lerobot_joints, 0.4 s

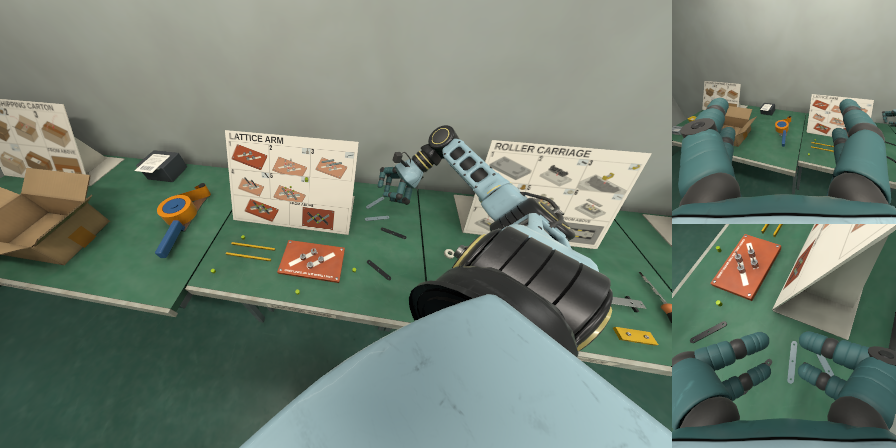R joints -6 62 17 74 104 -90 3, 421 -480 135, 28 63 -72, 91 -41 0, 25, tips 19 -20 109, 19 21 109, -19 22 109, -19 -21 109. L joints 15 46 59 126 -78 87 -99, 377 374 540, 84 -54 -7, -55 -84 -1, 112, tips 19 66 131, 19 -66 131, -19 -66 131, -19 66 131. Torso joints 714. Base. Head -38 51. Camera 111 -48 628, 49 -39 -78, -62 -78 0
{"right_j1.pos": -5.7, "right_j2.pos": 62.0, "right_j3.pos": 17.5, "right_j4.pos": 74.5, "right_j5.pos": 103.8, "right_j6.pos": -90.0, "right_j7.pos": 3.3, "right_grip.pos": 23, "right_thumb_x.pos": 18.6, "right_thumb_y.pos": -20.3, "right_thumb_z.pos": 108.9, "right_index_x.pos": 18.6, "right_index_y.pos": 21.1, "right_index_z.pos": 109.1, "right_middle_x.pos": -18.6, "right_middle_y.pos": 21.9, "right_middle_z.pos": 109.3, "right_ring_x.pos": -18.6, "right_ring_y.pos": -21.3, "right_ring_z.pos": 109.1, "left_j1.pos": 14.8, "left_j2.pos": 46.4, "left_j3.pos": 58.8, "left_j4.pos": 125.7, "left_j5.pos": -77.6, "left_j6.pos": 87.3, "left_j7.pos": -99.0, "left_grip.pos": 100, "left_thumb_x.pos": 18.6, "left_thumb_y.pos": 66.1, "left_thumb_z.pos": 131.0, "left_index_x.pos": 18.6, "left_index_y.pos": -66.2, "left_index_z.pos": 131.0, "left_middle_x.pos": -18.6, "left_middle_y.pos": -66.2, "left_middle_z.pos": 131.0, "left_ring_x.pos": -18.6, "left_ring_y.pos": 66.2, "left_ring_z.pos": 131.0, "t1.pos": 713.8, "forward.pos": 0.0, "left.pos": 0.0, "turn_left.pos": 0.0, "pan.pos": -38.4, "tilt.pos": 51.1}

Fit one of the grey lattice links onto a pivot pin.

{"right_j1.pos": 39.3, "right_j2.pos": 56.0, "right_j3.pos": -22.4, "right_j4.pos": 46.1, "right_j5.pos": 74.6, "right_j6.pos": -92.0, "right_j7.pos": -16.0, "right_grip.pos": 21, "right_thumb_x.pos": 18.6, "right_thumb_y.pos": -19.8, "right_thumb_z.pos": 108.7, "right_index_x.pos": 18.6, "right_index_y.pos": 20.4, "right_index_z.pos": 109.1, "right_middle_x.pos": -18.6, "right_middle_y.pos": 19.7, "right_middle_z.pos": 108.5, "right_ring_x.pos": -18.6, "right_ring_y.pos": -20.5, "right_ring_z.pos": 108.8, "left_j1.pos": 14.8, "left_j2.pos": 46.4, "left_j3.pos": 58.9, "left_j4.pos": 125.7, "left_j5.pos": -77.5, "left_j6.pos": 87.4, "left_j7.pos": -98.9, "left_grip.pos": 100, "left_thumb_x.pos": 18.6, "left_thumb_y.pos": 66.1, "left_thumb_z.pos": 131.0, "left_index_x.pos": 18.6, "left_index_y.pos": -66.2, "left_index_z.pos": 131.0, "left_middle_x.pos": -18.6, "left_middle_y.pos": -66.2, "left_middle_z.pos": 131.0, "left_ring_x.pos": -18.6, "left_ring_y.pos": 66.2, "left_ring_z.pos": 131.0, "t1.pos": 713.8, "forward.pos": -0.1, "left.pos": 0.0, "turn_left.pos": 0.0, "pan.pos": -38.4, "tilt.pos": 51.1}
